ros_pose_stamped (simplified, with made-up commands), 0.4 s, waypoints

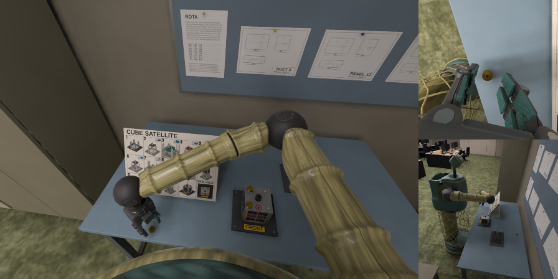R 319 325 61, 0 0 -100, 93 -36 0, 48. Base. Camera 129 25 749, 70 22 -68, 30 -95 0
pose: {position: {x: 0.3192, y: 0.3247, z: 0.0614}, orientation: {x: -0.824, y: -0.567, z: -0.001, w: 0.001}}
gripper: {position: 0.0476}
base: {forward: 0.0000, left: 0.0000, turn_left: 0.000}

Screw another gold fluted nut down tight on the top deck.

pose: {position: {x: 0.3173, y: 0.3210, z: 0.0229}, orientation: {x: -0.824, y: -0.567, z: -0.001, w: 0.001}}
gripper: {position: 0.0320}
